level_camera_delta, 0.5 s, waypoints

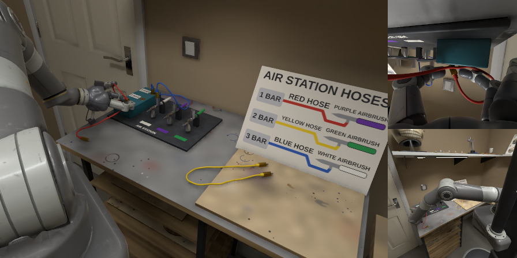R -243 524 995, 74 36 57, -62 2 79, 28, tips 0 -27 158, 30 124 157, 0 24 160, -30 124 157. Camera 1498, 2 55 84, 100 -3 0

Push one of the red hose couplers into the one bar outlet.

R498501498499500501499t500500500i500501499m500500500r500500500
